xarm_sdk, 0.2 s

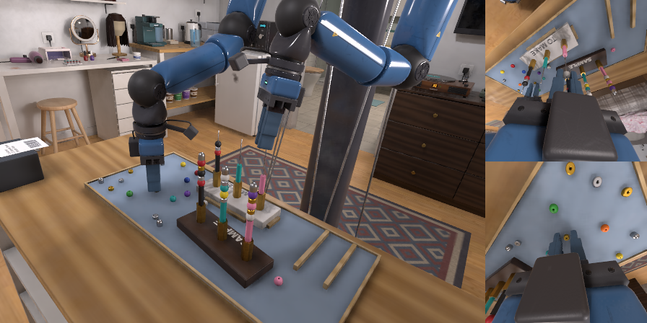R 551 -169 33, 0 0 -100, -55 -83 0, 19. L 452 61 188, 19 -4 -98, 65 75 10, 14. Base. Camera 892 354 404, -71 -55 -45, -64 77 7
right.set_servo_cartesian([551.4, -169.3, 32.5, 180.0, -0.2, -33.5])
right.set_gripper_position(174)
left.set_servo_cartesian([451.5, 61.2, 187.6, 174.3, 9.9, 137.9])
left.set_gripper_position(122)
base.move(0.0, 0.0, 0.0)

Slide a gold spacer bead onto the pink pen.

right.set_servo_cartesian([551.7, -169.2, 22.8, 180.0, -0.2, -33.5])
right.set_gripper_position(83)
left.set_servo_cartesian([451.6, 61.3, 183.4, 174.3, 9.9, 137.9])
left.set_gripper_position(103)
base.move(0.0, 0.1, 0.0)
